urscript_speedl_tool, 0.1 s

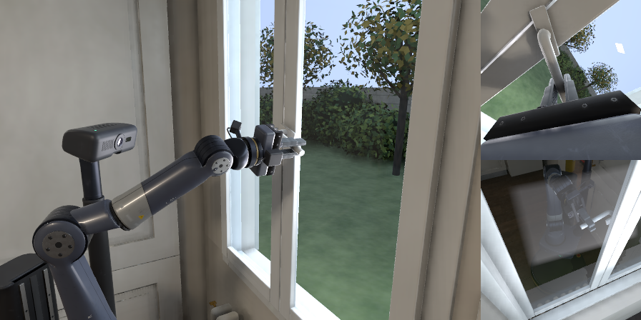R 140 150 801, 88 1 47, 15 -95 -27, 16. Camera 1625, 0 22 98, 100 1 0

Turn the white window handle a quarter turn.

speedl(in_tool([0.001, 0.055, 0.004, 0.01, -0.01, -0.71]), a=5)
rq_move(254)
